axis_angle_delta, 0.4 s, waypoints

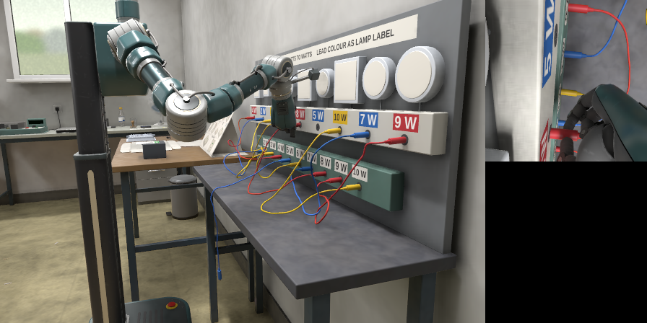R 550 -183 988, 48 76 -43, -17 -40 -90, 0, tips 14 35 107, 19 56 108, 6 45 63, -10 44 56, -22 42 51. Base. Camera 125 -1269 1085, 22 96 -18, 97 -23 -3

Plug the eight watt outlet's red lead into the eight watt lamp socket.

position: 0.8 -0.1 0.0; rotation: 0.09 -0.24 -0.97 0.3; gripper: 0.0; thumb: 0.6 2.5 -1.7; index: 0.5 -2.3 -1.7; middle: 0.0 0.0 0.0; ring: 0.0 0.0 0.0; little: 0.0 0.0 0.0
base: 0.0 0.0 0.0
